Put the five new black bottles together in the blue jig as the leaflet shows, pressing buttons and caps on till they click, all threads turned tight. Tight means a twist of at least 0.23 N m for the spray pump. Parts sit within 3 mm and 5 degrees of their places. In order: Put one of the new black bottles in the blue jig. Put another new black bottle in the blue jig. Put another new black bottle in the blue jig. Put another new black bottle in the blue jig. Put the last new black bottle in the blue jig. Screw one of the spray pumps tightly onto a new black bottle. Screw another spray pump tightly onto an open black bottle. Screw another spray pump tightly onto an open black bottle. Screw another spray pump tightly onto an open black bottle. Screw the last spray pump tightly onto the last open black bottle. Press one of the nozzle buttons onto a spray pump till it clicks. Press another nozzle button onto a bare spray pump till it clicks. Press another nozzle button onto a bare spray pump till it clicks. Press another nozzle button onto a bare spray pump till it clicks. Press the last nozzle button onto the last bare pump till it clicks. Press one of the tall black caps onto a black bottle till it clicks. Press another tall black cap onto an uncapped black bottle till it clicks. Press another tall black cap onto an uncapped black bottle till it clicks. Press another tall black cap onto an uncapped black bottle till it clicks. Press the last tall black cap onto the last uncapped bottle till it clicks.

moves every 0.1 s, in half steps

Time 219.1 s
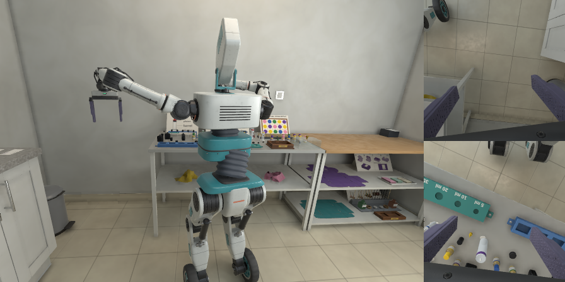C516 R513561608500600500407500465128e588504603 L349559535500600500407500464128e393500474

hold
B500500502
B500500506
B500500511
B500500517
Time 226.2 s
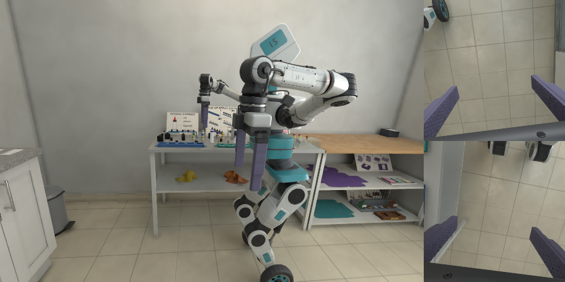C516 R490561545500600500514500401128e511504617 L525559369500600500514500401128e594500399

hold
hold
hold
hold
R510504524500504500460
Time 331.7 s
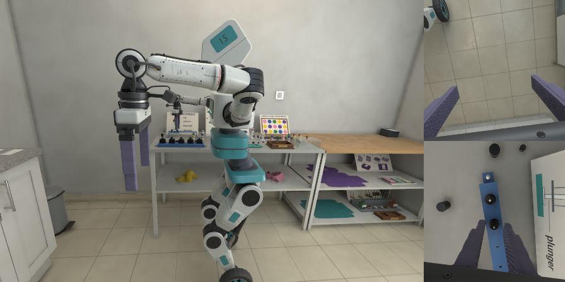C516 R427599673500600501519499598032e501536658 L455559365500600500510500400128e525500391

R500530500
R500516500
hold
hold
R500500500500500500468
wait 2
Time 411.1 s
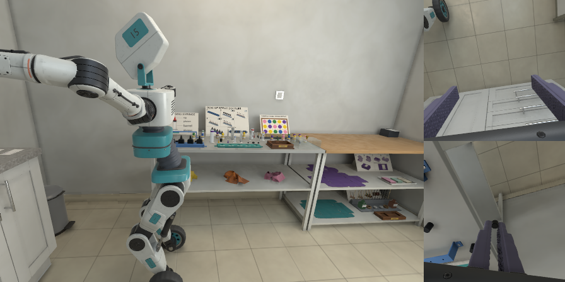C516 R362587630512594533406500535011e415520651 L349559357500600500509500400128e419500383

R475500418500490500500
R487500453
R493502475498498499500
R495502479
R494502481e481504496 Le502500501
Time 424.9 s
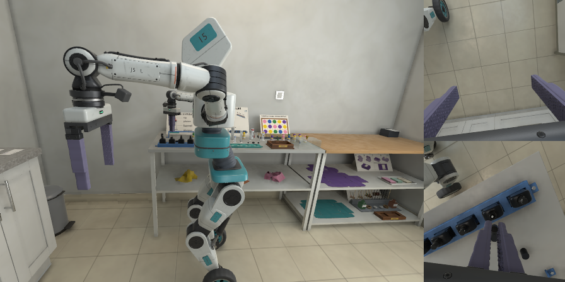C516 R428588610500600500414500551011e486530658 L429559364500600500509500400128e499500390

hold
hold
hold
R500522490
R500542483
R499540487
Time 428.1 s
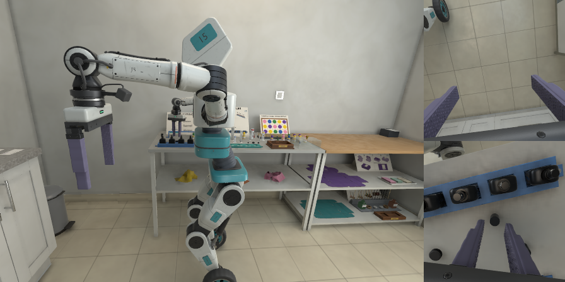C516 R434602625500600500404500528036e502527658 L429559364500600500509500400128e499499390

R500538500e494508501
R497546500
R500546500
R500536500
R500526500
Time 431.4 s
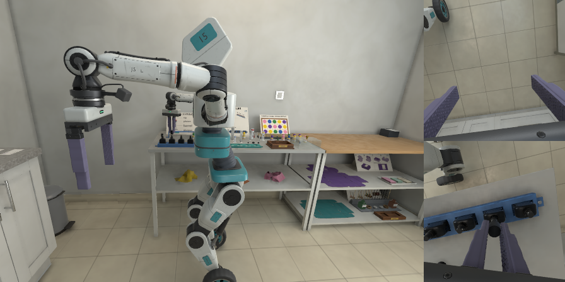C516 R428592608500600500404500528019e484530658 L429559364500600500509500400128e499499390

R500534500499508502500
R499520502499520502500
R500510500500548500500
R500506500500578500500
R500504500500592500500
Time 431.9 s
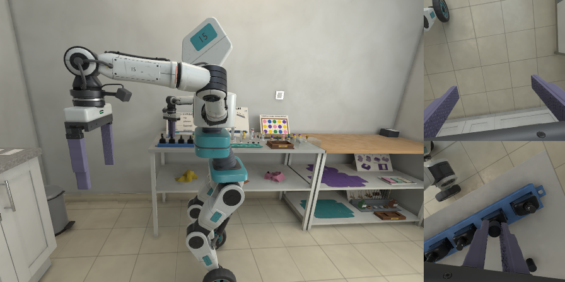C516 R428598608500600500420500560019e484530658 L429559364500600500509500400128e499499390

R500504500500596500500
R500502500500596500500
R500504500500588500500
R500506500500560500500
R500510500500532500500
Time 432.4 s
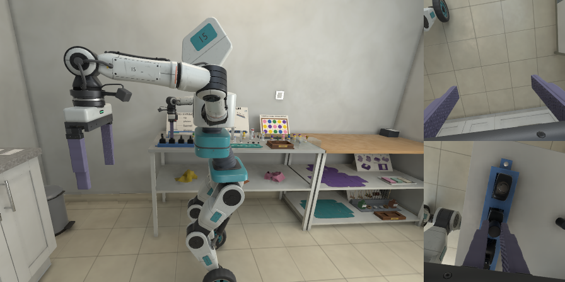C516 R428599608500600500487500599019e485530658 L429559364500600500509500400128e499499390

R500514500500514500500
R500516500
R500516500
hold
hold
R499508502501500498510
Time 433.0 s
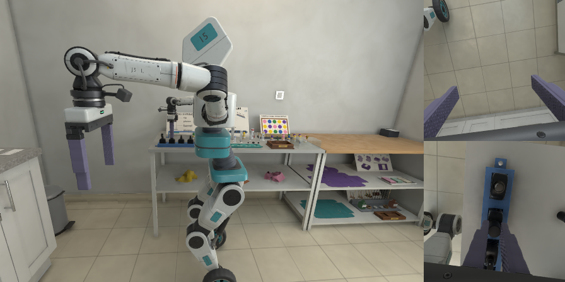C516 R428599608499600500494500600019e484530658 L429559364500600500509500400128e499499390

R499502502501500498517
R500500500
hold
hold
R500496500
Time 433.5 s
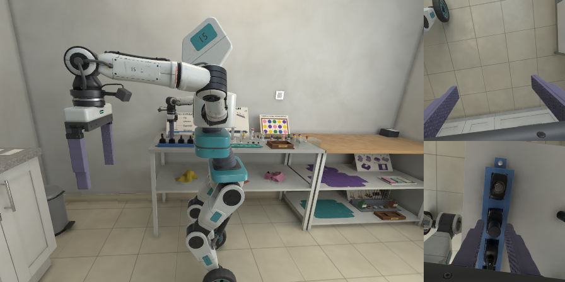C516 R428599608500600500494500600036e484531658 L429559364500600500509500400128e499499390

R499478502
R498458506
R496458526
R490470552
R482482576e532498503
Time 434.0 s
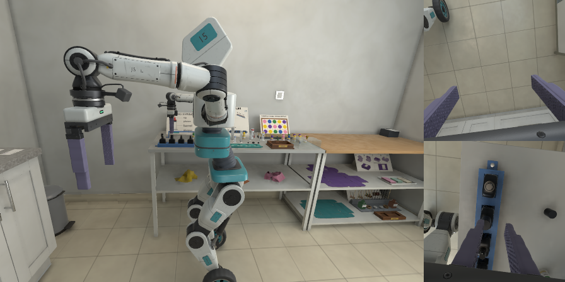C516 R427591614500600500494500600036e487529658 L429559364500600500509500400128e499499390

R479492591e534502504
R479502598500500500500e528498503
R479510598e522498504
R483528589
R484546574
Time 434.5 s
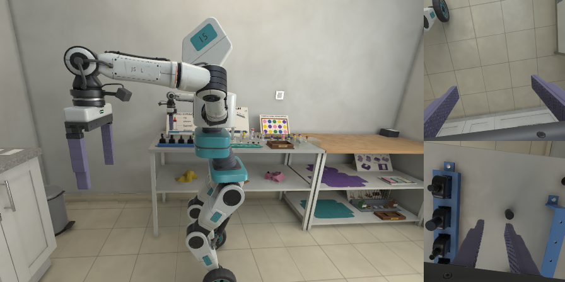C516 R421593639500600499494501600036e493529659 L429559364500600500509500400128e499499390

R491552547
R495544521
R498526506
hold
hold
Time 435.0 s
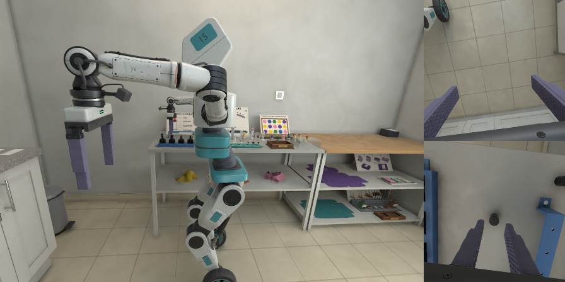C516 R419602646500600500494500600036e493529659 L429559364500600500509500400128e499499390

hold
R500520500
R500538500
R500546500
R500546500
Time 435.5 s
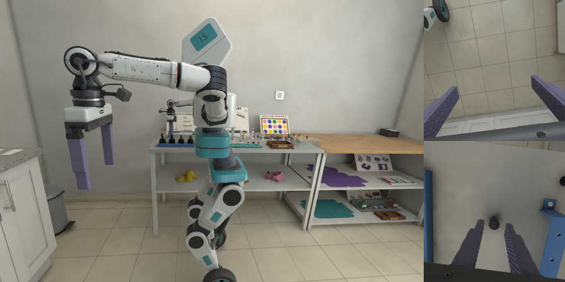C516 R420608646500600500494500600036e492529659 L429559364500600500509500400128e499499390

R498538499
R498528499
R500514500
hold
R500500500
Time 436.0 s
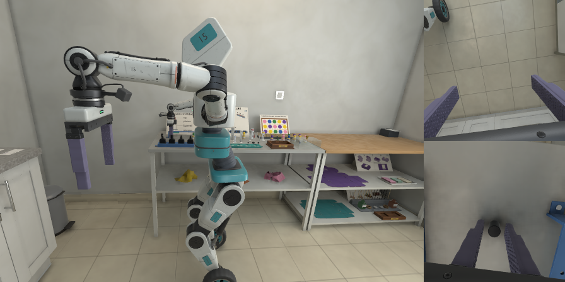C516 R420615646500600500494500600036e491529659 L429559364500600500509500400128e499499390

hold
R500500500500500500464
hold
hold
hold
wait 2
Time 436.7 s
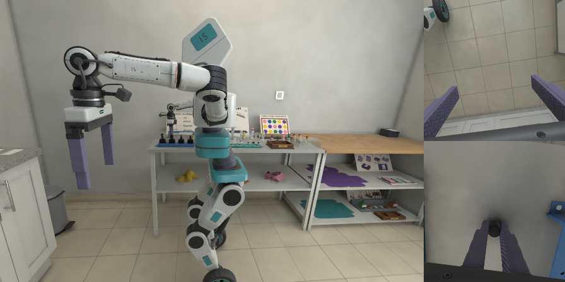C516 R420615646500600500494500600020e491529659 L429559364500600500509500400128e499499390

R500496500
R498472499
R498446496
R498422486
R495408472
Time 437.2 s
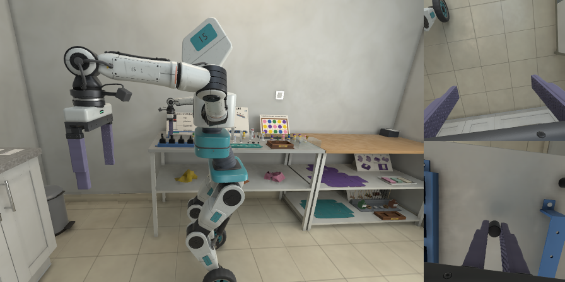C516 R419601644499600500494500600020e493529659 L429559364500600500509500400128e499499390

R493412451
R487426432
R485444415
R483460407
R482476401
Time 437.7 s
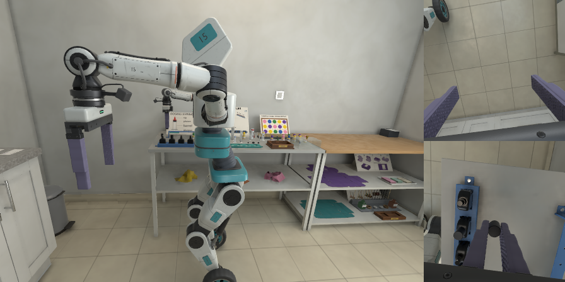C516 R416584622500600501494499600020e482530658 L429559364500600500509500400128e499499390

R481488403
R486496421e443500486 Le500500500
R491498444
R495498472
R499502492
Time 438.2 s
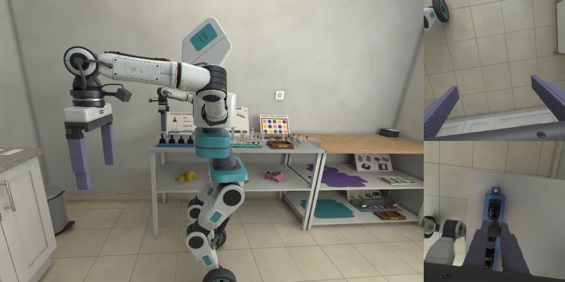C516 R413583607500600500494500600020e469531654 L429559364500600500509500400128e499499390

hold
hold
R491526499
R484550498
R488556499
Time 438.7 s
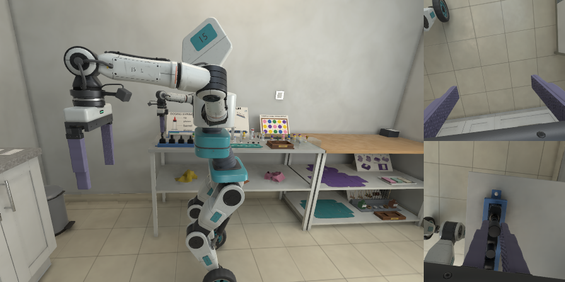C516 R411591606501600500494500600020e468532654 L429559364500600500509500400128e499499390

R496550499
R500536500499508502500
R500520500499520502500
R500510500500548500500
R500510500500578500500
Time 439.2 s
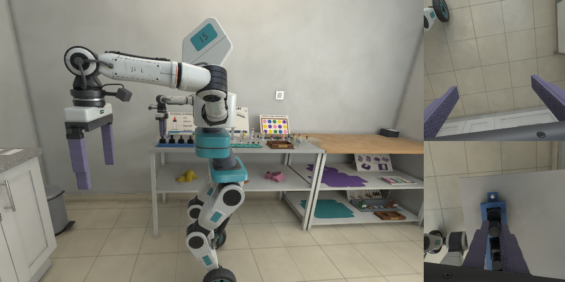C516 R411597606500600500521500598020e469533654 L429559364500600500509500400128e499499390

R500512500500594500500
R500514500500598500500
R500514500498596499500
R500516500498590499500
R500520500501564498500
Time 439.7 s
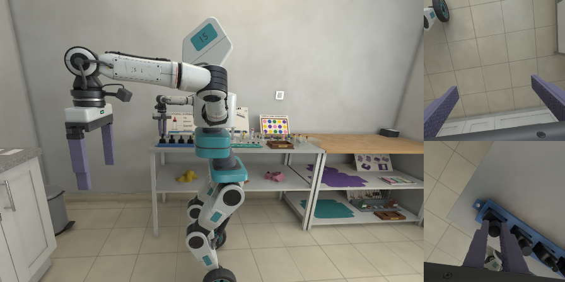C516 R411597606499600499588501548020e469534654 L429559364500600500509500400128e499499390

R500526500501534498500
R500530500500516500500
R500534500
hold
hold
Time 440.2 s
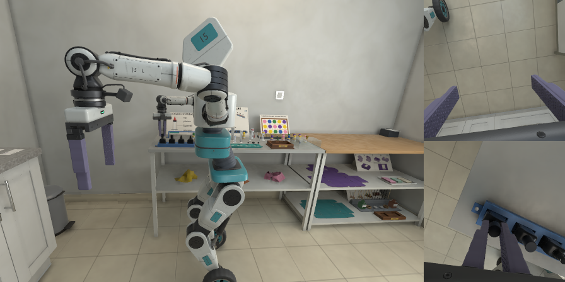C516 R410597606499600500592501539020e469534654 L430559364500600500509500400128e499499390

hold
R503522500500488497500
R501514498500472497500
R501510498500448497500
R503508500500424500500
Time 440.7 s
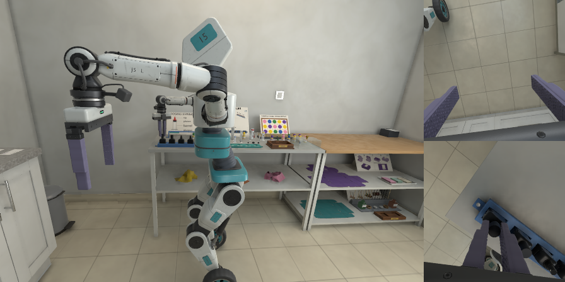C516 R411598606500600500577500564020e468534654 L429559364500600500509500400128e499500390

R500506500500410500500
R500500500500404500500e499492502
R500500500500402500500
R500500500499408502500
R500502500500444500500
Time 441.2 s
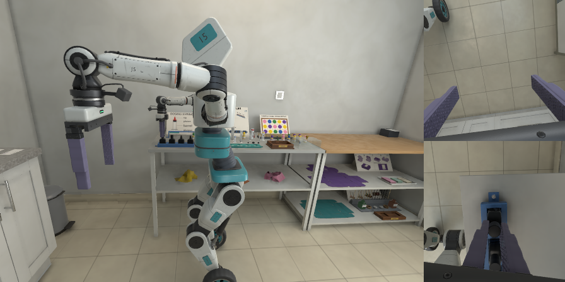C516 R411598606500600500502500600020e469534654 L429559364500600500509500400128e499499390

R500502500500482500500
hold
R500500500500500500500
hold
R498506499500494500500
R498512499500490500500
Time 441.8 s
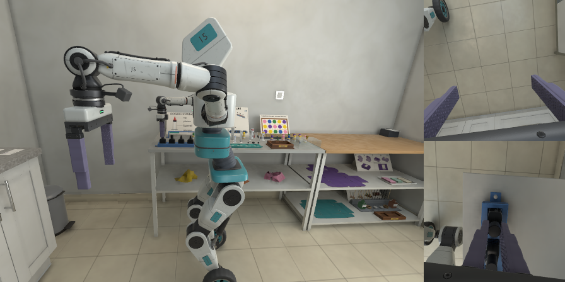C516 R411599606500600500497500600020e468534654 L429559364500600500509500400128e499499390

R500512500500492500500
R500514500
hold
R502514501
hold
hold
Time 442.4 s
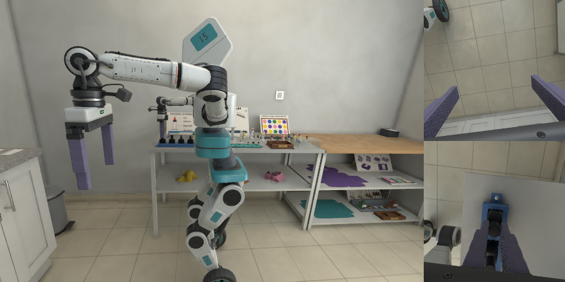C516 R410599606499600500494500600020e469534654 L429559364500600500509500400128e499499390

R502508501501500498510
R502502501501500498516
R502500501
hold
hold
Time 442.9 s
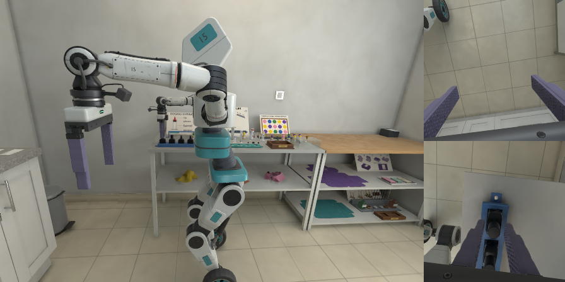C516 R410599606499600500494500600036e469534654 L429559364500600500509500400128e499500390

R501496498
R500476500
R498456506
R493458534
R485474566
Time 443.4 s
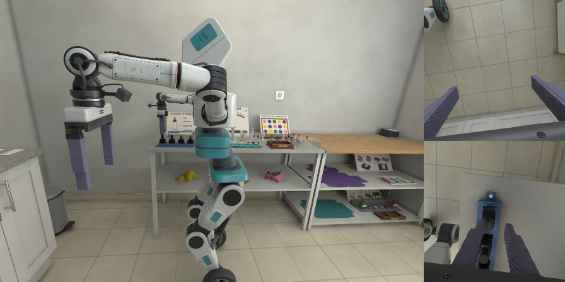C516 R409592611500600500494500600036e470533655 L429559364500600500509500400128e499499390

R477486590
R477492601
R476496606
R475498607
R473500609
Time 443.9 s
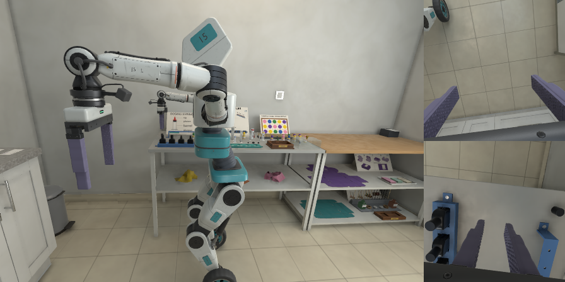C516 R402590640500600499494501600036e475532656 L429559364500600500509500400128e499499390

R473504609
R475510607
R474514605
R475526600502500501500
R476538591e465504490
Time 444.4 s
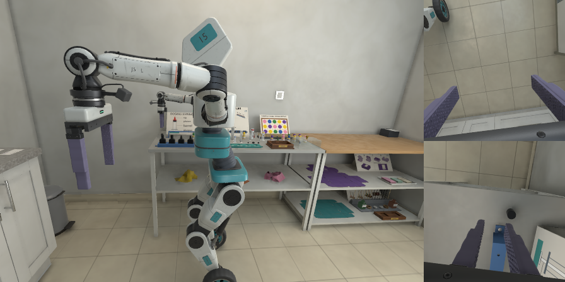C516 R395594668500600499494501600036e470533655 L429559364500600500509500400128e499499390

R483546564e474502491
R490544535
R493528513
hold
hold
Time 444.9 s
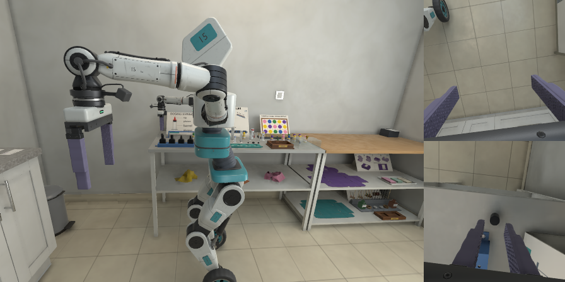C516 R393602675500600500494500600036e465534653 L429559364500600500509500400128e499499390

hold
R500520500
R499540502
R497548500
R498546499
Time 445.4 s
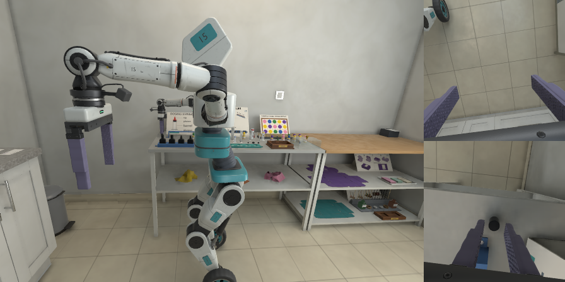C516 R393610675500600500494500600036e465536653 L429559364500600500509500400128e499499390

R498536499
R500526500
R500514500
R500504500
hold
hold
R500500500500500500464
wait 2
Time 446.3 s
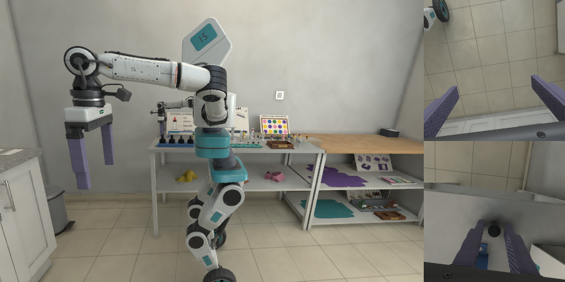C516 R393615675500600500494500600036e464537652 L429559364500600500509500400128e499499390

hold
hold
hold
hold
hold
R500486500
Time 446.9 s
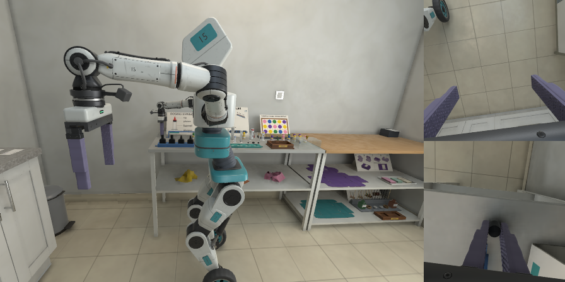C516 R393615675500600500494500600019e464537652 L429559364500600500509500400128e499499390

R500462500
R497434493
R497414480
R494410464
R490418446
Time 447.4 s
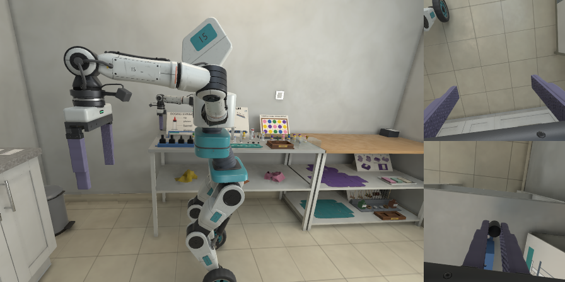C516 R392596671499600500494500600019e466533653 L429559364500600500509500400128e499499390

R485434428
R483450414
R482468406
R480480402
R479490399
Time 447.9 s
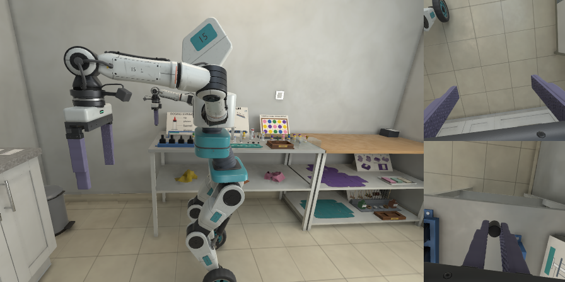C516 R388584647499600501494499600019e462532651 L429559364500600500509500400128e499499390

R479498399e466498486
R481502400e464498482
R479500399e459498478
R481500400
R481500403
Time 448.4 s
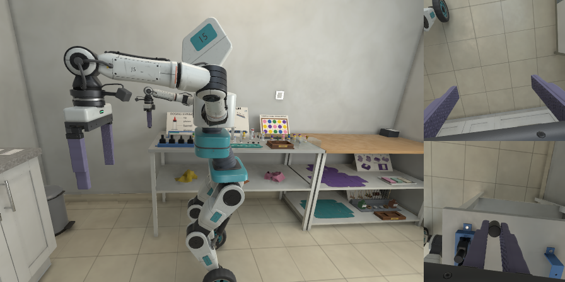C516 R382584619500600500494500600019e451532645 L429559364500600500509500400128e499499390

R483500414
R486500433
R492500460
R497500483
hold
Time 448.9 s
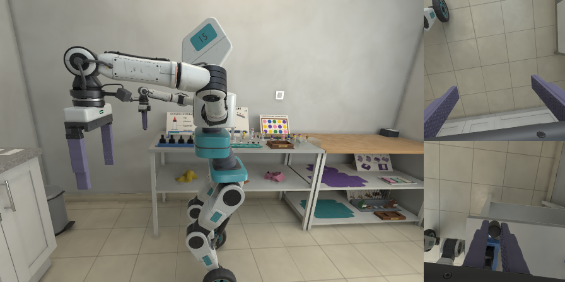C516 R380583604500600500494500600019e444532640 L429559364500600500509500400128e499499390

hold
hold
B498500500
B491500500
B480500500
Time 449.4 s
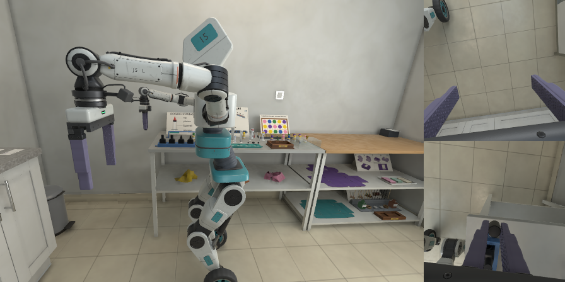C516 R382584604500600500494500600019e445532640 L431559364500600500509500400128e501499390

B468500501
B459500501
B451500501
B444500500
B439500501
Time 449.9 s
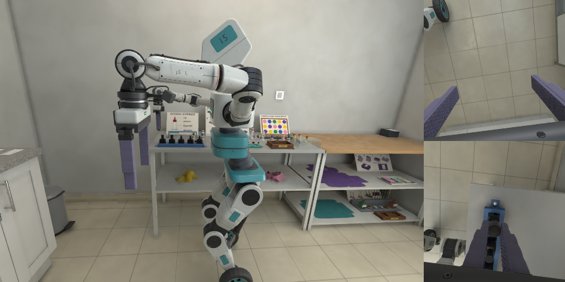C516 R404584606500600500494500600019e469532642 L454559366500600500509500400128e525499392

B436500501
B435500501
B435500501
B436500501
B440500501
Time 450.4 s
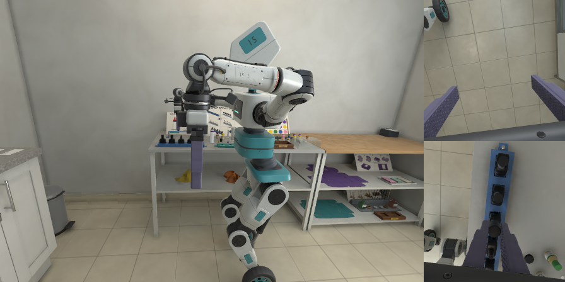C516 R444583609500600500493500600019e504532645 L495559369500600500510500400128e561499396

B446500501
B453500500
B461500500
B471500501
B481500501
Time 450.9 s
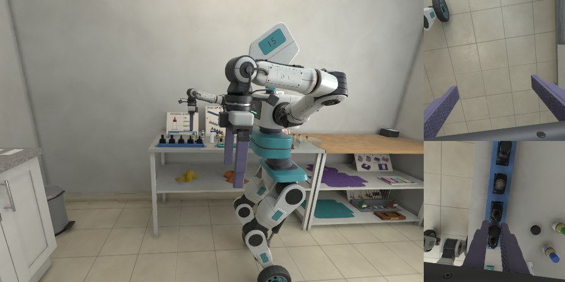C516 R465583610499600500493500600019e528532647 L517559371500600500510500400128e586499398

B492500500
hold
R497502500
hold
hold
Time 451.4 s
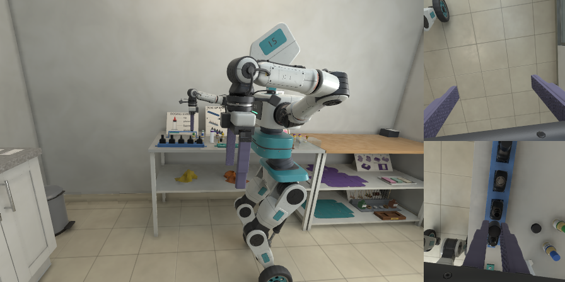C516 R466584611500600500493500600019e530532647 L518559371500600500510500400128e588499398

hold
hold
R492514501
R485528504
R487542505
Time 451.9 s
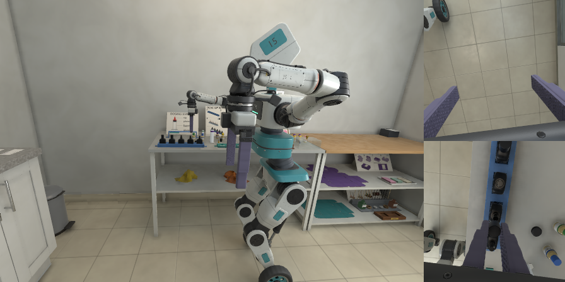C516 R464588611500600500493500600019e529533647 L518559371500600500510500400128e588499398

R490546503
R494542501
R497532500
R500522500500508500500
R502516501500520500500
